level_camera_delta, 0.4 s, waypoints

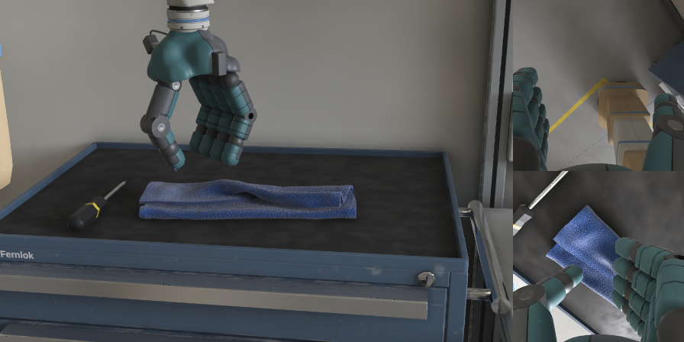R -101 316 1052, 0 100 1, 77 0 64, 43, tips 0 -36 180, 43 33 184, 14 33 184, -14 33 184, -43 33 184. L -932 309 861, 0 100 0, 82 0 57, 156, tips 0 97 180, 43 -93 183, 14 -93 183, -14 -93 183, -43 -93 183. Camera 407, -1 32 95, 100 3 0

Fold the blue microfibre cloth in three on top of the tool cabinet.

R552501489500432500501t500500500i500500500m500500500r500500500l500500500 L500500501500500500500
